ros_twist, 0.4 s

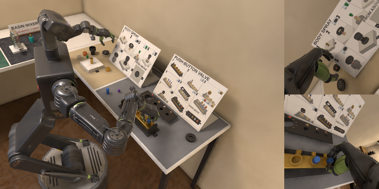R 455 -255 72, 0 0 -100, 99 -14 0, 34, tips 14 22 124, 25 70 125, 5 72 125, -10 42 58, -22 41 52. L 416 481 164, 31 22 -93, -95 4 -31, 56, tips 15 -11 124, 24 -82 125, 6 -83 125, -10 -40 66, -22 -39 60. Base. Camera 37 -1032 1037, 32 68 -66, 93 -36 8

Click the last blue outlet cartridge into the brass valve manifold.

right_twist: {linear: {x: -0.022, y: 0.080, z: 0.116}, angular: {x: 0.00, y: -0.06, z: 0.12}}
right_gripper: {position: 0.050}
right_thumb: {thumb_x: 0.000, thumb_y: 0.000, thumb_z: 0.000}
right_index: {index_x: -0.001, index_y: 0.005, index_z: 0.000}
right_middle: {middle_x: 0.000, middle_y: 0.000, middle_z: 0.000}
right_ring: {ring_x: 0.000, ring_y: -0.001, ring_z: 0.012}
right_little: {little_x: -0.001, little_y: -0.001, little_z: 0.006}
left_twist: {linear: {x: -0.001, y: -0.001, z: 0.001}, angular: {x: 0.00, y: 0.00, z: 0.00}}
left_gripper: {position: 0.056}
left_thumb: {thumb_x: 0.000, thumb_y: 0.000, thumb_z: 0.000}
left_index: {index_x: 0.000, index_y: 0.000, index_z: 0.000}
left_middle: {middle_x: 0.000, middle_y: 0.000, middle_z: 0.000}
left_ring: {ring_x: 0.000, ring_y: 0.000, ring_z: 0.000}
left_little: {little_x: 0.000, little_y: 0.000, little_z: 0.000}
cmd_vel: {linear: {x: 0.000, y: 0.000}, angular: {z: 0.000}}
